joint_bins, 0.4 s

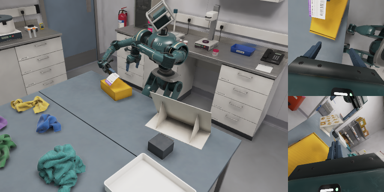R joints 48 59 -69 94 -12 57 8, 437 -135 182, 1 100 0, 43 -1 90, 0. L joints 101 30 -85 114 104 -83 -2, 366 23 262, 0 -22 -98, -100 -4 1, 89. Torso joints 402. Base. Camera 1377 1338 1028, -56 -64 -53, -77 64 4

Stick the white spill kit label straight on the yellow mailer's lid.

128 128 128 128 128 128 128 10 128 128 128 128 128 128 128 207 128 115 105 115
